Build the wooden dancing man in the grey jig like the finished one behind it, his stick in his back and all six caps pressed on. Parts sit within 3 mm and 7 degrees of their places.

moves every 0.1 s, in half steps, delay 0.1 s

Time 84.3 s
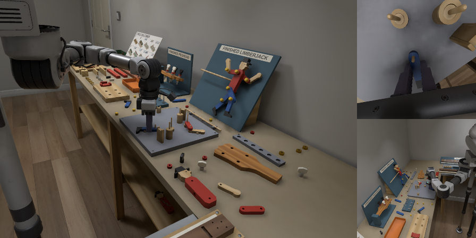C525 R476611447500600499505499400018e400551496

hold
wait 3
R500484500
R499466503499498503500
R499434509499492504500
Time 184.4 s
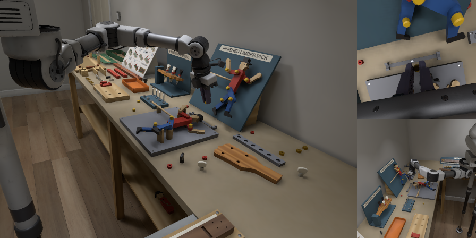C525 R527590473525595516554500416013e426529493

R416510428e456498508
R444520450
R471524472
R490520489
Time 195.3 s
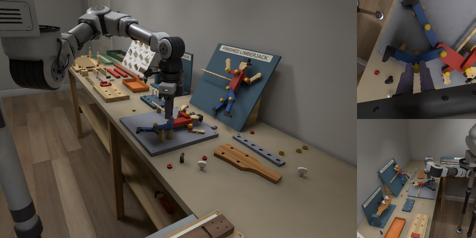C525 R494592434499600500521500598013e424519490

hold
hold
R501512502
R499522503
R498524501
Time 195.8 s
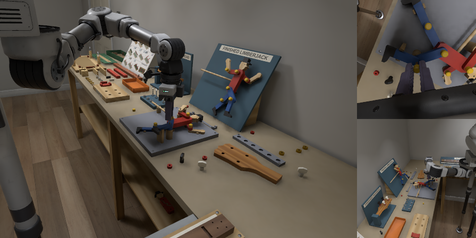C525 R494593434499600500521500598013e425519490

R498518501
R500512500
hold
hold
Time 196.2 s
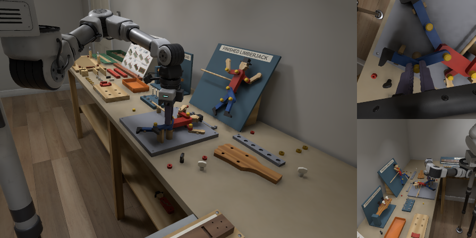C525 R494596434499600500521500598013e426521491

hold
R500500500500500500510
R500500500500500500507
hold
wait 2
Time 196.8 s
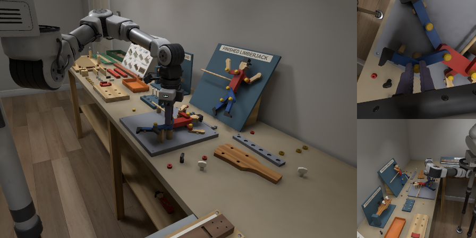C525 R494596434499600500521500598013e426521491

hold
R500496500
R500488500
R503482501
R504482501
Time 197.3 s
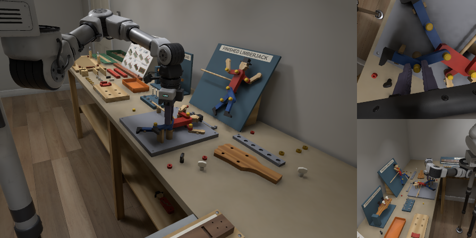C525 R494595434499600500521500598020e425521491

R506488500
R504494499
hold
hold
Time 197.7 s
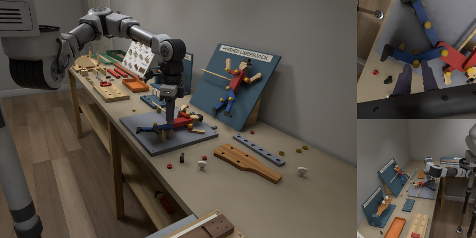C525 R495593434499600500521500598020e426519490

R500500500500500500480
hold
hold
hold
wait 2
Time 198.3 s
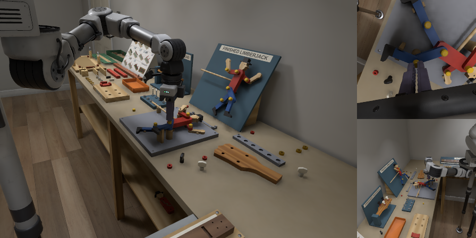C525 R495593434499600500521500598000e426519490

R500504500
R500512500
R500518500
R500518500
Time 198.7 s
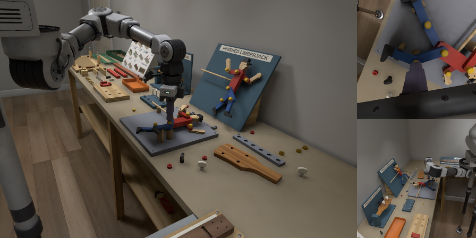C525 R495594434500600500521500598000e426520490

R500520500
hold
hold
hold
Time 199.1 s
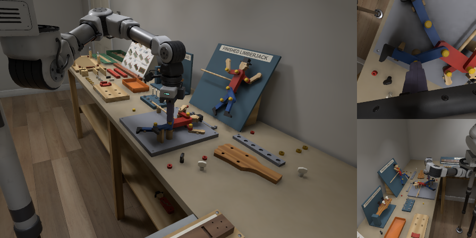C525 R495594434500600500521500598000e426520490

R498504501
R496490506
R479480531
R460472559
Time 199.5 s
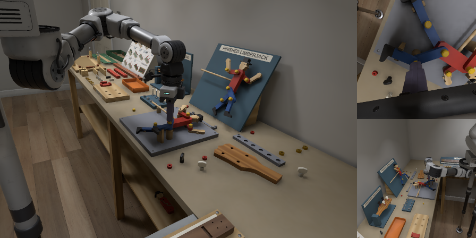C525 R495594435499600500521500598000e426520490

R441480588
R432492604500500500526
R428500612
R426500612
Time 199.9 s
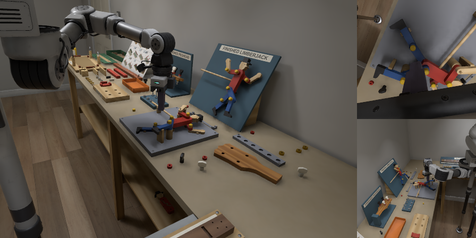C525 R484590450500600500521500598000e406520492

R426500612
R426500612
R428500612
R428504612
